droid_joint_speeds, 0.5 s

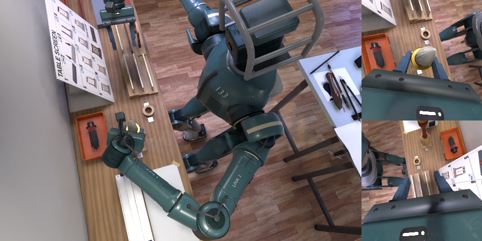R joints 125 72 -100 108 -43 84 -48, 380 -234 276, 0 61 -79, 100 -1 -1, 61. L joints 105 39 -99 95 -44 73 -67, 424 61 182, -28 -54 -79, -89 45 1, 51. Torso joints 304. Base. Camera 423 352 986, -20 -32 -92, -95 30 10

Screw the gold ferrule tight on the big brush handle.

[0.00, 0.00, 0.00, 0.00, 0.00, 0.00, 0.00, 0.45, -0.14, -0.63, 0.11, -0.78, -0.02, 1.06, -1.32, 0.62, 0.000, 0.000, 0.000, 0.000]
